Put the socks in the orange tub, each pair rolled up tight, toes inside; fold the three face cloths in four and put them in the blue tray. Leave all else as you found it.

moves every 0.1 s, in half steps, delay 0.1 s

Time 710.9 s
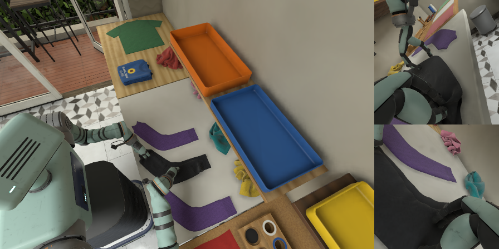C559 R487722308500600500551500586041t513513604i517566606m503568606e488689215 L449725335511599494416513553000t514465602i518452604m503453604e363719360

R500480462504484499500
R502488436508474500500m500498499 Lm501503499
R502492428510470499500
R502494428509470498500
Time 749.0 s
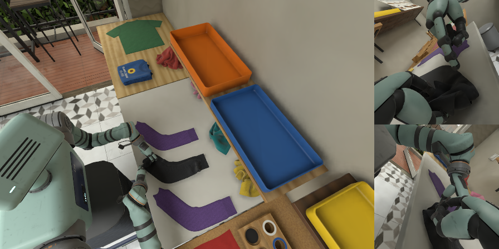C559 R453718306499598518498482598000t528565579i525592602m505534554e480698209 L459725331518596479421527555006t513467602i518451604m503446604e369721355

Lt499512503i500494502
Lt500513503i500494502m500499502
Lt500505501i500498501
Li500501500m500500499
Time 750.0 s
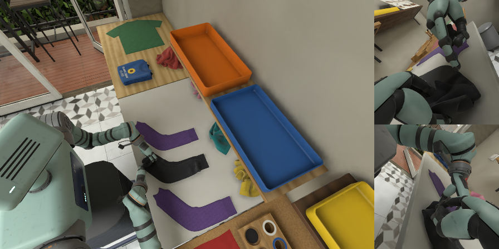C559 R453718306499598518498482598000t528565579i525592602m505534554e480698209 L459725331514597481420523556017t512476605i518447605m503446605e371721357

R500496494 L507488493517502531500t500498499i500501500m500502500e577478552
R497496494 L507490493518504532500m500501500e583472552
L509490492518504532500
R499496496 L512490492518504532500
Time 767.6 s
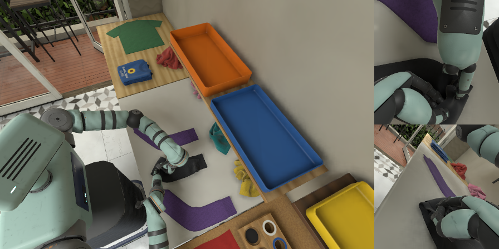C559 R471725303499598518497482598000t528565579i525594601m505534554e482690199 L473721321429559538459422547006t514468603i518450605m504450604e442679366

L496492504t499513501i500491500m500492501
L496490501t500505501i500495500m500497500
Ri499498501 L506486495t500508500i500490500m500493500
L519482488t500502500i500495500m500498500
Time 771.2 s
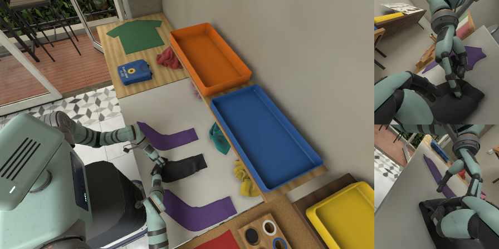C559 R471725303499598518498482598000t528565579i524592602m505534554e482690199 L468719324521595478422530554049t513491605i518431605m504429605e381721357

L499514499t500493500i500505500m500504500e492504485
Ri500499500 L499512499t500499500i500501500m500501500e495502491
L499512499t500495500i500504500m500502500
L497510500t500499500i500502500m500502500
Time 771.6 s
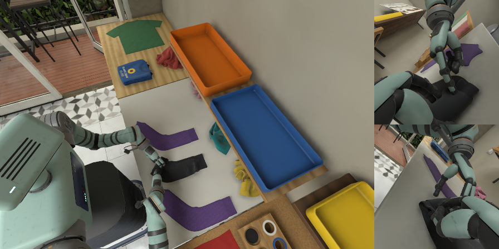C559 R471725303499598518498482598000t528565579i524593602m505534554e482690199 L468722324522595478422531554042t513488605i518434605m504432605e378722355

L497506500499500499500t500498500m500501500
L500502500496498496500t500493499i500505499m500503499
L501500499497498494500t500497500i500503500m500505500
L501500499497500494500t500497500i500503500m500502500
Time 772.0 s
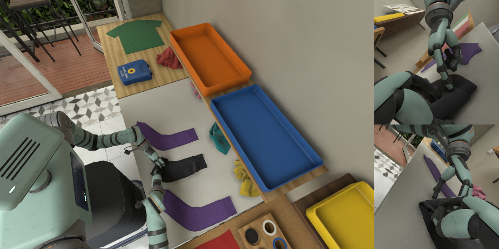C559 R471725303499598518498482598000t528565579i524592602m505534554e482690199 L468724324524594476422533553035t513483604i518437605m504434605e376722353

L499498499496500493500t500493499i500506500m500503500
L499498499495500494500t501486497i500510498m500505499
R497490497 L500500497495500494500t501485497i500511498m500506499
R495480494i499499501 L501498499496500493500t501488497i500510498m500506499
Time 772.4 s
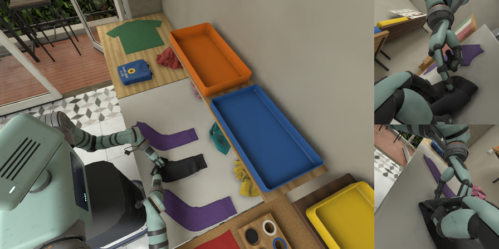C559 R471725303499598518498482598000t528565579i524592602m505534554e482690199 L469724324528592473424538552020t513474603i518443605m504439605e374722352

R492476491 L501498499496500493500t500492498i500508498m500505499
R492478491i499500500 L499498499495500494500t500493498i499507498m500505499e493498507
R489482488i500500499 L499498499496498496500i499507498e491498508
R488484484 L499500499497498494500t501493498m500504500
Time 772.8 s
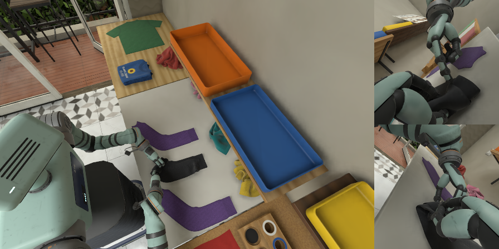C559 R469721301499598518498482598000t528565579i523592602m505534554e483688198 L470724323532590470426544551010t513468602i517448604m504445604e373722352

R487484482i501501500 L500500497496500493500i500508498
R487486482 L501498499496500493500t501492498
R487486482 L500498500i500508498m500504499
R487486485 Lt501491497i500509498
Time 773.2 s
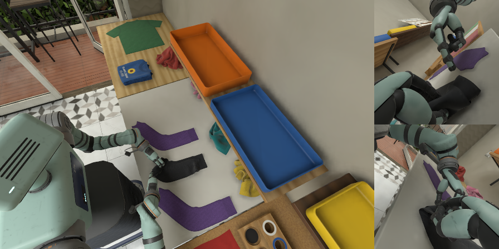C559 R467718297500598518498482598000t528565579i524593602m505534554e483686195 L470724323537588468427548549008t513468602i518448604m504446604e371722351

R492492491
R496496496 Lm500504499
Lt501490497i499510497
hold
R499498501 L499498499500500503500m500504499
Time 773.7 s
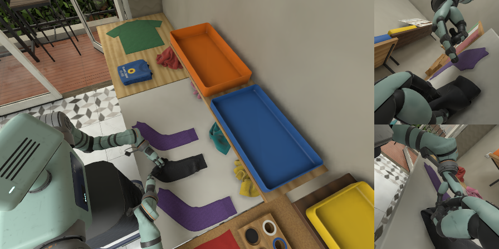C559 R466717295499598518498482598000t528565579i524593602m505534554e482684193 L470724323537587468427548549008t513468603i518449605m503447604e370722351

L500496497504500510500
L503492497509500519500t501492497i500509497
L504490496512500522500t500493498i500507498m500503499
L504490496512498522500t500494498i500506498
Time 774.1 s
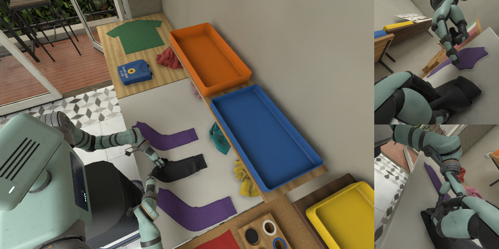C559 R466717295499598518498482598000t528565579i524593602m505534554e482685193 L470724323530591471424541550008t513469603i518449605m503448605e374722353

L503488497513498523500t500495499m500502500
L503488497513498523500t500496499i500505499
L507490496513498526500t500497499i500504499m500501500e564488517
L509490495514496530500t500497499i500503499e574482516
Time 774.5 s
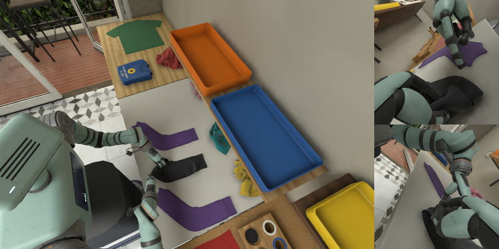C559 R466717295499598518498482598000t528565579i524593602m505534554e482685193 L471722322514597481418522552009t513470604i518450605m503448605e385720358

L510490493514496533500t500498500e580476519
L512490495514496533500t500498500i499501500e580470519
L510490493514496533500t500499500e577466519
L509490495514494533500i500501500e576462518
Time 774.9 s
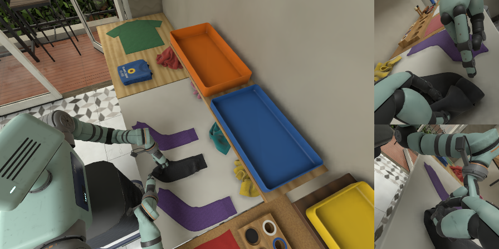C559 R466717295499598518498482598000t528565579i524593602m505534554e482685193 L473721321490599492414496551010t513472604i518450605m503448605e401716361

L509492495514494533500e573458518
L512492495514496533500e570452517
L512494495513496532500e563452513
L512498495510496529500
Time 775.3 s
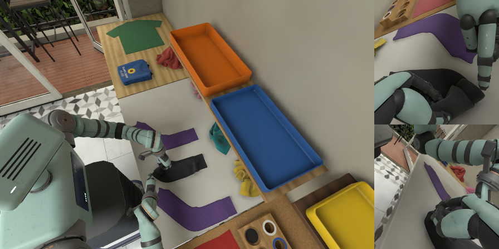C559 R466717295499598518498482598000t528565579i524593602m505534554e482685193 L475720320465594502417468546011t513472605i518450605m503448605e417707365

L512500495509496527500t500499500
L512500495509496527500
L510500496509496527500
L512500495507496526500
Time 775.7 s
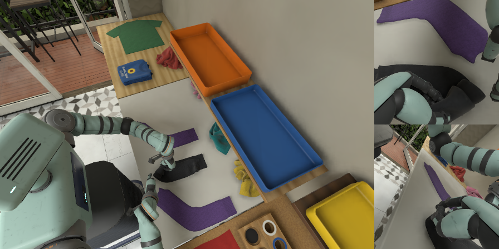C559 R466717295499598518498482598000t528565579i524593602m505534554e482685193 L477720319445583508425447540011t513473605i518450605m503448605e429697367

L512500495507498526500
L509500495507498529500e544450489
L510500496509496527500
L511500498509496524500
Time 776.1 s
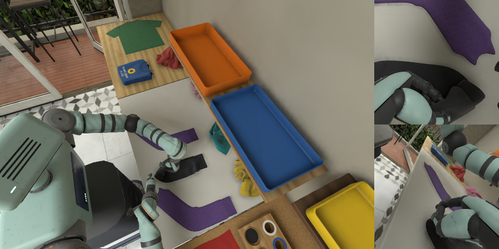C559 R466717295499598518498482598000t528565579i524593602m505534554e482685193 L479720318428569512438430535011t513473605i518450605m503449605e438687365

L506500497505498514500
hold
L496496501
hold
